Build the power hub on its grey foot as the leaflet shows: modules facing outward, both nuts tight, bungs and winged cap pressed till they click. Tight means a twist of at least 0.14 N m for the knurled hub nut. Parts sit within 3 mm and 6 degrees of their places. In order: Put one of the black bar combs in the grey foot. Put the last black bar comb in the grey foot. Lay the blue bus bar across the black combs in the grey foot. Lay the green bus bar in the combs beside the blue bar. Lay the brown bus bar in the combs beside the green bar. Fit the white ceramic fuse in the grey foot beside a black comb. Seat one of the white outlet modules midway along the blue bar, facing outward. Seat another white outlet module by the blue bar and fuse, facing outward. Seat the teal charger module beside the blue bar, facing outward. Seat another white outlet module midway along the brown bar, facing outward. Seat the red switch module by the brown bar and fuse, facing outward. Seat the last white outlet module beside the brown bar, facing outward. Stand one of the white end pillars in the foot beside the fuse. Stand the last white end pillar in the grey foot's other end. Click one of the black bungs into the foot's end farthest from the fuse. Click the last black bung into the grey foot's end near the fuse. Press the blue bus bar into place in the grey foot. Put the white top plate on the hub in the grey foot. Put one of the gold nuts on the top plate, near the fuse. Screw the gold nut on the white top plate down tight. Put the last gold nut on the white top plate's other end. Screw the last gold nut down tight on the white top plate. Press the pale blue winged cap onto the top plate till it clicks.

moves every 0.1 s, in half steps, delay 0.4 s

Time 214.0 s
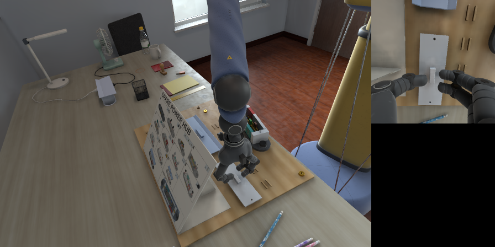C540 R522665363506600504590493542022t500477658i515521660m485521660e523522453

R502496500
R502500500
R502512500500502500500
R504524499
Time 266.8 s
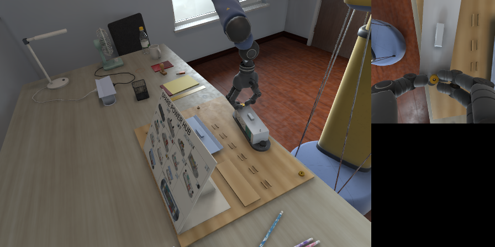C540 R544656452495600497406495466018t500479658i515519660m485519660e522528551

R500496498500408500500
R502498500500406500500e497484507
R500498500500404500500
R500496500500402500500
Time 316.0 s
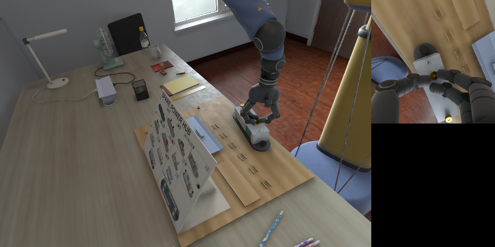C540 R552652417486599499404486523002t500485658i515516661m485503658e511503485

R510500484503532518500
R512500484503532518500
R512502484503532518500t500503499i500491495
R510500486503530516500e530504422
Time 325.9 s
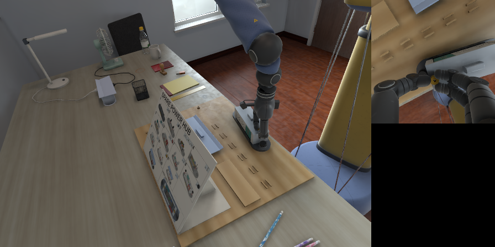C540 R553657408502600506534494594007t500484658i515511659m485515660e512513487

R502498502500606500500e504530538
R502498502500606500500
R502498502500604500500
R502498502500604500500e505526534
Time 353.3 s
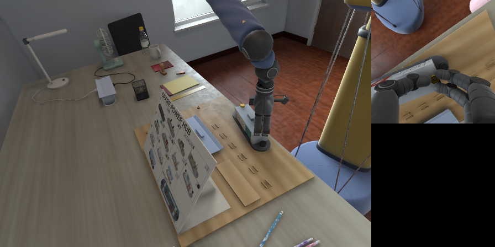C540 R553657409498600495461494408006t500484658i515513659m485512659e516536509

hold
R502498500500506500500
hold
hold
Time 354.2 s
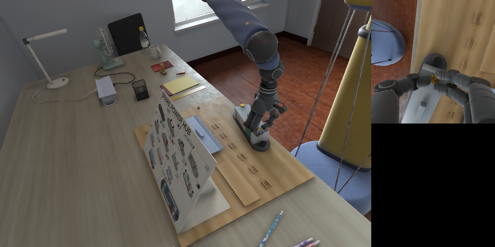C540 R554657409496600497414495449006t500484658i515513659m485512659e518540507

R502498500t500494501
hold
Rt500498500
R504498499500498502500
R504496499500468502500
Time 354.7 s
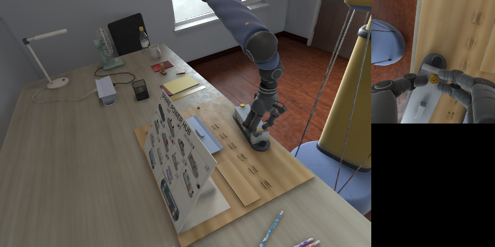C540 R553657409496600497414495449022t500477659i515522660m485521660e518540507

R504494499500430502500t500499500
R502492500502408500500e491478506
R502494502502404502500t500501500e490474504
R502496500500404502500t500501500
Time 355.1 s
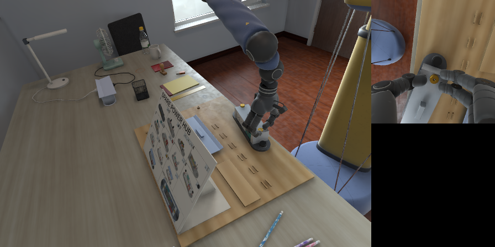C540 R554657409496600496419494442024t500476659i515523660m485522660e518539507

R504498501500404502500
R504498501500402500500e492478503
R503498504500402500500
R501496504500402502500
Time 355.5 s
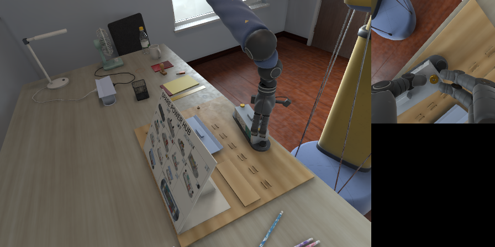C540 R554656409498600495473495404024t500476658i515523660m485522660e516535508

R501498504500402502500e493478497
R500496500500402500500
R498498500500404500500
R498498500500402500500e494476487
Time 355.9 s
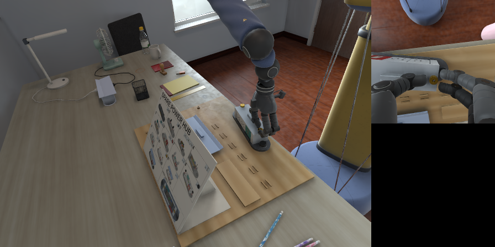C540 R554656410501600495542495409024t500476658i515523660m485522660e515531508

R498496500500400500500
R498496498500398500500
R498496498500398500500e494470473
R499498496500398502500
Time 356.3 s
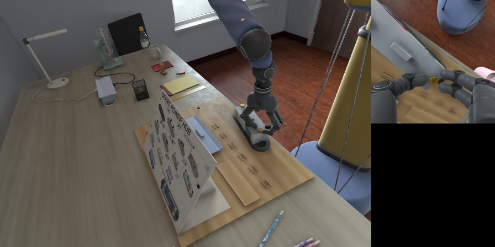C540 R553656410504600496591494458024t500476658i515523660m485522660e513526505

R499496494500398502500
R501498494500396500500
R501496494500396500500e498470460
R503496493500394500500
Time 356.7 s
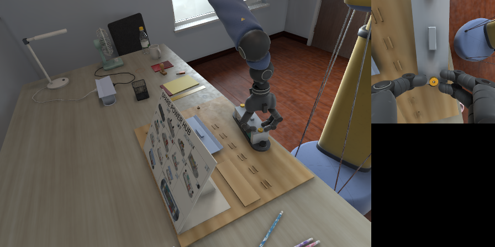C540 R552656410506600500595494530024t500476658i515523660m485522660e512519499

R501496494500394502500
R503498493500394502500e501470457
R505498495500394500500
R507496495500394500500
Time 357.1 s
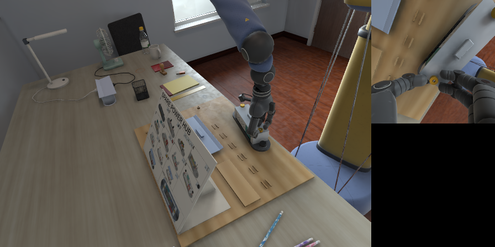C540 R552656409505600504548494587024t500476658i515523660m485522660e511514491

R508496497500394500500e502470465
R507496495500394502500e504468461
R508496497500394502500e503466467
R510498498500394500500e502470475
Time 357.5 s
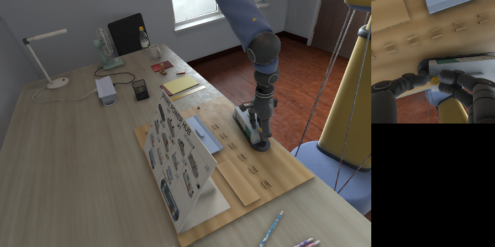C540 R552656408501600506475495597024t500476658i515523660m485522660e512508482

R508500501500394500500e503474479
R508502501500396500500e504470475
R508502501500400500500e503470479
R506498501500428500500e502482489
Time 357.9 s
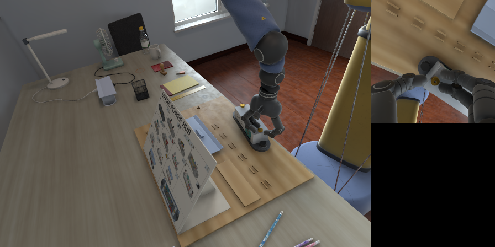C540 R553656407497600505415495552024t500476658i515523660m485522660e513500475

R504498501500468500500
hold
hold
Rt500501501i500498500m500498500
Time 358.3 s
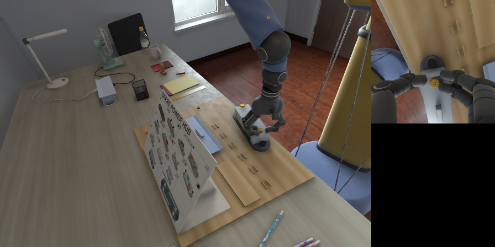C540 R554657407495600502401495487024t500476658i515523660m485523660e513495470

Rt500504501i500495500m500495500
Rt500504500i500495500m500495500
Rt500504500i500495500m500500499
Rt500503500i500495500m500501499
Rt500503500i500495500
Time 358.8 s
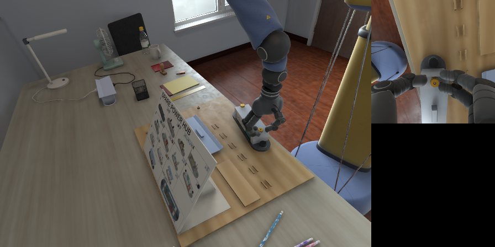C540 R554657407495600501401495484023t500477658i515522660m485522660e513494470

Rt500503500i500495500
Rt500503500i500495500
Rt500503500i500495500
Rt500503500i500495500
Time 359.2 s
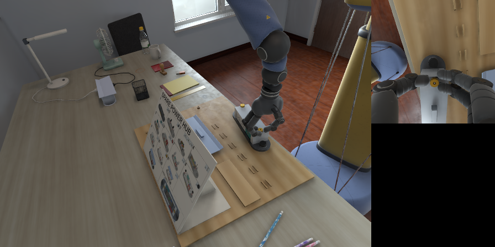C540 R554657407495600501401495484014t500482659i515516660m485522660e513495470

Rt500502498i500497498m500497499
Rt500507494i500494495m500491496
Rt500513491i500491493m500487494
R500498498500528500500i500491495m500487494
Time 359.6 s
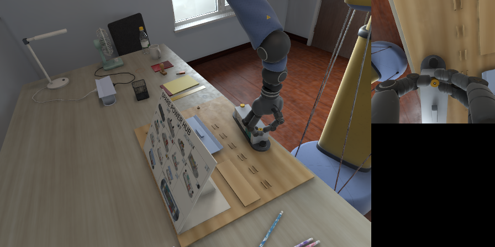C540 R554657407495600501401495484008t500485659i515510660m485522660e513495470

R498496498500570500500t500514492i500493497m500486494
R496498499500596500500m500485494
R496498501500604500500t500514491i500495498m500484493e496532525
R496498501500608500500t500515491
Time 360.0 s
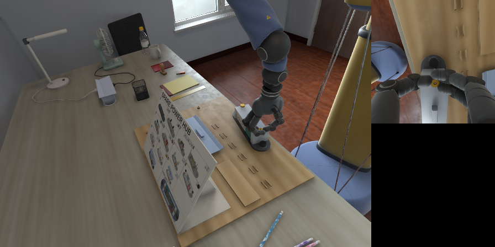C540 R554657407495600501401495486002t500487657i515502655m485521659e513495471

R496498503500608500500m500483493
R497498507500608500500i500495497
R499498508502608500500e498536535
R501500508502608500500t500515490i500494497m500482492e498532535
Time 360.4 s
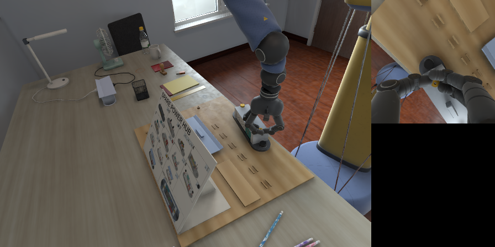C540 R553657407497600504414495551000t500488658i515500655m485521660e512502476

R503500508500608500500e498532539
R506500509500608500500
R508500509500608500500
R509500509500608500500
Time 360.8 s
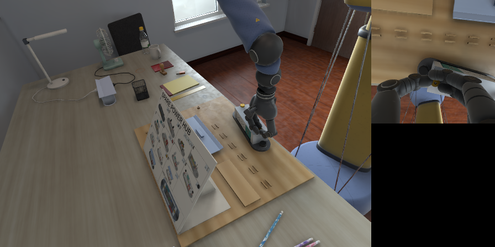C540 R551657407501600506475495597000t500488658i515500656m485521661e512508483

R509500509500608500500e503534542
R511500506502604500500e502530538
R511500504500604500500e504532538
R512500502500602500500e504532538
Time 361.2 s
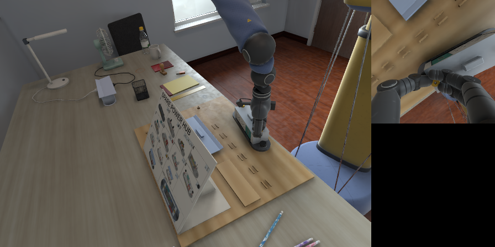C540 R551657409505600503550495586000t500488658i515499656m485521661e512515493

R512500502500604500500e506532536
R514500500500602500500e507530529
R514498498500600500500e506528525
R512498496500598500500e506528525
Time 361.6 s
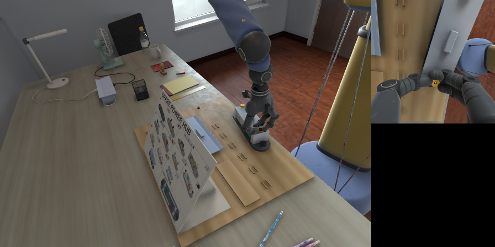C540 R551657410506600500596495528000t500488659i515499656m485521661e512521500

R511500494500598500500e507530519
R511500494500598500500t500516490i500494496m500481490e508526511
R511498494500588500500
R513498494500576500500
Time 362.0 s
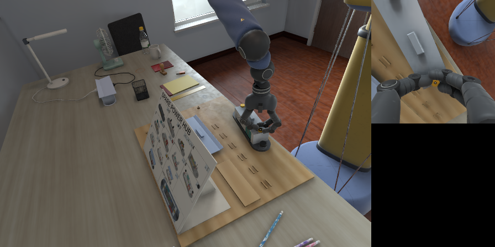C540 R553657411504600496590495458000t500488659i515499656m485521661e513527506

R513498494498564500500
R511498494498552500500t500516490i500494496m500484491
R511498494498540500500
R511498492500528500500e501504496
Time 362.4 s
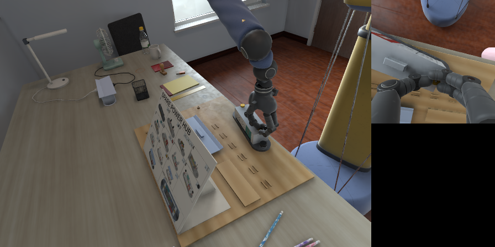C540 R553657410501600495545495411000t500488658i515498656m485518661e515531507

R509498492500516500500t500516490
hold
hold
Rt500512493i500496497m500488494
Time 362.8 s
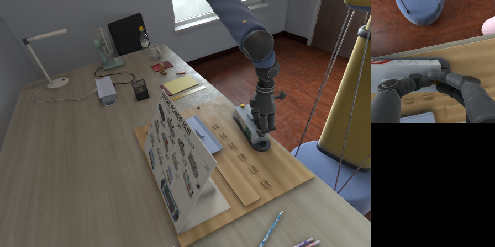C540 R554657410499600495512495401000t500489658i515498656m485518661e516534508

Rt500504498i500499499m500496498
Rt500499500i500501500m500501500
Rt500498500i500503500m500502500
Rt500497500i500504500m500503500
Rt500497500i500505500m500505500
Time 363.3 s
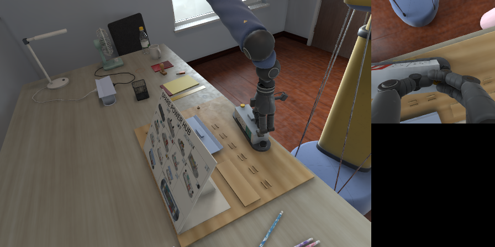C540 R554657410499600495507495400000t500489658i515498656m485518661e516533508

Rt500489500i500518502m500511499
Rt500488500i500519503m500508499
Rt500492500i500516503m500502500
Rt500496501m500496500
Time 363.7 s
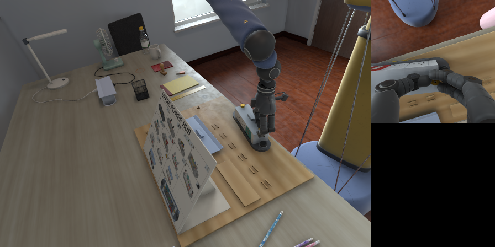C540 R554657409499600495507495400005t500484658i515502656m485521661e516534507

Rt500499501m500494500
Rt500500501
hold
Rt500501500
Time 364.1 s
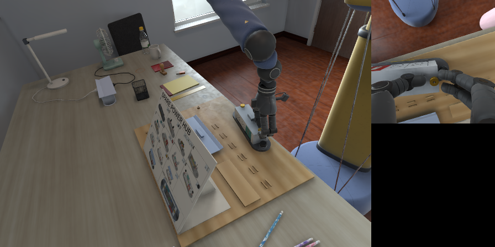C540 R554657409499600495507495400027t500474658i515521659m485527660e516534507

hold
R502496500t500502500
R502486500
R496474501500494500500
R469470509500470500500
R438474518500444500500
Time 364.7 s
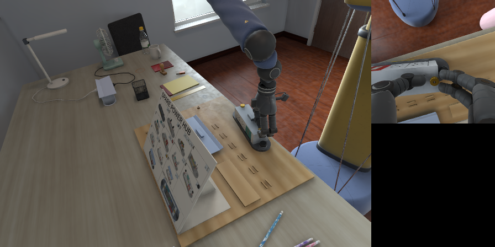C540 R554657409499600495507495400025t500474658i515522660m485522660e516534507

R419486523500428500500
R416498522500426498500e492464536
R416506522500424498500e492466526
R414506522500422500500
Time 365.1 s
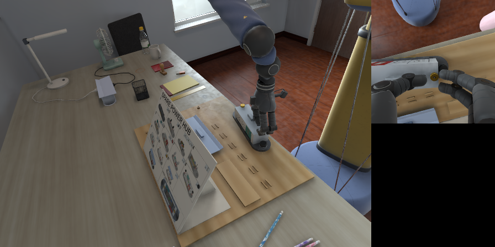C540 R550652410500600495521495402024t500476658i515522660m485522660e514529512

R416506522500422500500
R414504522500422500500
R415506524500420500500e494476491
R415506524500418500500e493472485
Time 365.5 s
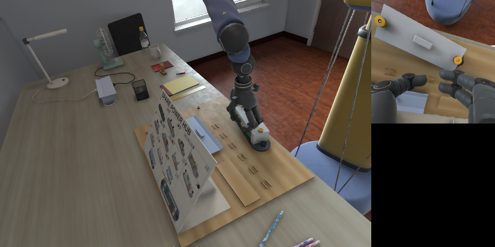C540 R532653415504600495568494427024t500476658i515522660m485522660e513522517

R412508522500418500500e494476477
R410512523502418502500e495480470
R412516522502420502500e497486466
R436526516500438502500e499500468
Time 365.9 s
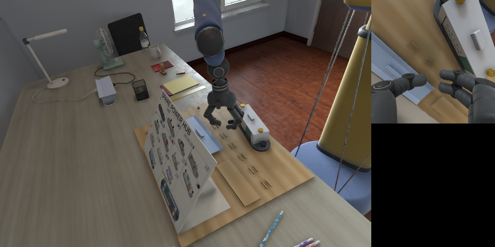C540 R514655420507600498597493476024t500476658i515522660m485522660e511516517

R463536510500466502500e502512473
R489530506500486502500
R500512502
hold
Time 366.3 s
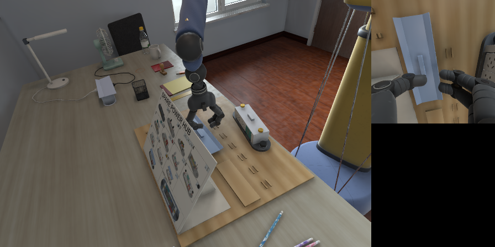C540 R495658425508600503594492533024t500476658i515522660m485522660e511513511

hold
hold
hold
hold
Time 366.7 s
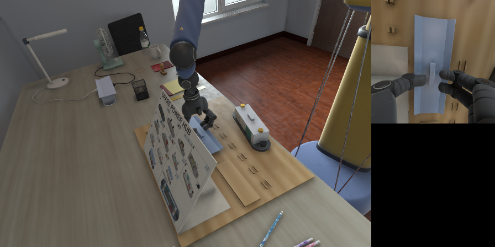C540 R492664426507600504590492542024t500476658i515522660m485522660e511514509

R502508502500500502500
R500520502
R500526502
R500522500
R502512502
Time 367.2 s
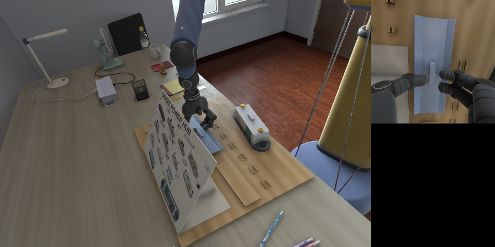C540 R492664426506600504590493542024t500476658i515522660m485522660e511515509

hold
hold
hold
hold
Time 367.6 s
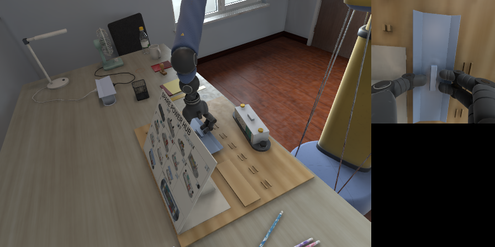C540 R491669426506600504590493542024t500476658i515522660m485522660e511518507

Rt500505500i500496500m500495500
hold
Ri500495500m500495500
Rt500503500i500495500m500495500
Rt500503500i500496500m500495500
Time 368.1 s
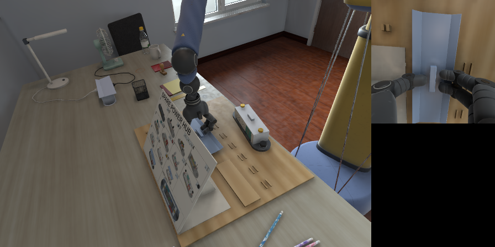C540 R492669426506600504590493542023t500476658i515522660m485522660e511518507

Rt500501500i500495500m500495500
Ri500499500m500499500
Rt500503498i500498499m500498498
Rt500507496i500496497m500495497
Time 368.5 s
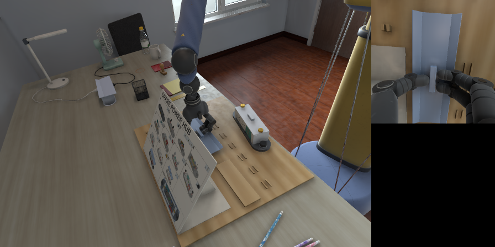C540 R491669426506600504590493542012t500481659i515516660m485516660e511518507

Rt500508495i500494496m500493496
R504490499
R504474499t500508496i500493497m500493497
R514458500500502502500
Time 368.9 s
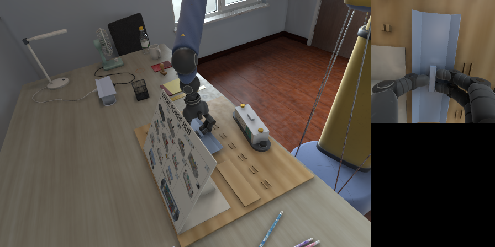C540 R492669426506600504590493542010t500482658i515514660m485514660e511518507

R537450502498504502500m500493497
R568446505498508502500
R596446507498510502500e498480539
R615450508499512504500e500482535
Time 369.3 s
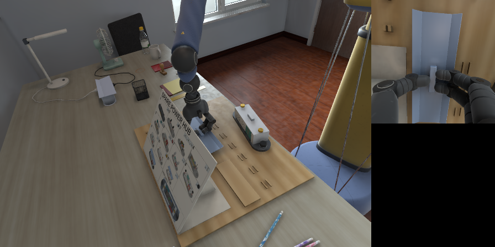C540 R492665426506600504591493542009t500483658i515514659m485514660e511515509

R621454509499512504500e501488530
R621454507499514504500
R621454507498514502500
R619456509500512502500
